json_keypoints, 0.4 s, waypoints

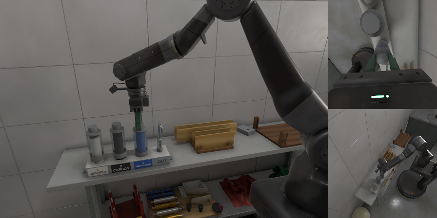R 437 454 181, 0 0 -100, 99 -15 0, 34. Base. Camera -279 491 500, 92 -18 -34, -20 -98 -3
{"arm": {"points": [436.7, 453.6, 301.2, 410.3, 458.0, 181.2, 463.5, 449.7, 181.3]}, "base": [0.0, 0.0, 0.000]}

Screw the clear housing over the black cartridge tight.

{"arm": {"points": [437.1, 453.3, 301.3, 398.9, 460.9, 181.4, 474.4, 445.7, 181.2]}, "base": [0.0, 0.1, 0.000]}
